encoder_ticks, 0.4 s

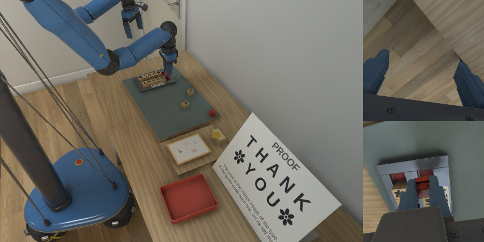R joints -3 22 78 7 -98 21, 575 -168 77, 3 11 -99, -29 -95 -12, 19. L joints -7 29 82 2 -106 118, 612 143 159, 9 -4 -100, -93 -35 -7, 94. Torso joints 740. Camera -132 -1029 817, 49 52 -70, 73 -68 0
2018,2295,2937,2122,937,2283,19,1967,2374,2984,2068,847,3394,94,740

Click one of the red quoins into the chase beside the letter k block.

2019,2297,2919,2126,949,2276,0,1967,2374,2984,2068,847,3394,94,740
